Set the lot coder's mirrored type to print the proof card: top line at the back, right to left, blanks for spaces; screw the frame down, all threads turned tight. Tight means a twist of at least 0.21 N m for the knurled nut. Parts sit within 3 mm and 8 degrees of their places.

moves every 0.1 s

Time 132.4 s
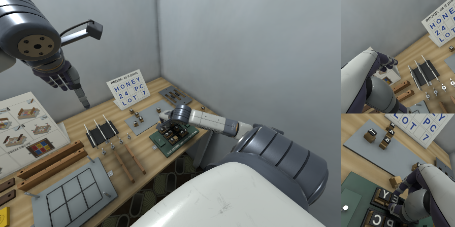C547 R489652362498600503442496581006t516531625i517559626m507545563r490543556l478541551e584609316 L429564327500600500565500424096t515512623i521394624m504394625r487393622l472396602e387535251

R500500500t500501500i500499500
R500496500t500498500i500502500
R499491500499501500500t500496500i500504500
R495487504499504501500t500492499i499510499m500500502r500499502l500499502
R488487509499509502500t500488499i499513499m500498504r500497503
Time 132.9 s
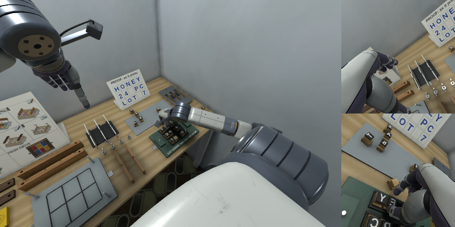C547 R488648363497600502445497584015t515525625i516566626m507545564r490542557l478541552e583609317 L429564327500600500565500424096t515512623i521394624m504394625r487393622l472396602e387535251

R477491517498517503500t500494499i499509499m500500506r500499503l500498505
R465496524497525504500m500500506r500499506
R454498531497533505500t500501500m499500506
R448499534498537507500m499499505r500499504l501500502
R445499536499540508500r500499503l501500502e410516507
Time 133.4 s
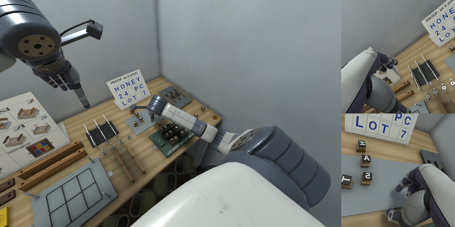C547 R467646377488599501493499600022t515521624i515573625m506543573r490540564l478539557e553623319 L429564327500600500565500424096t515512623i521394624m504394625r487393622l472396602e387535251

R445499535500540508500m500500502r500500502e411503507
R446499535501540508500r500500502l500500502
R446501535502540508500
R450505532502536506500
R456509527503531505500
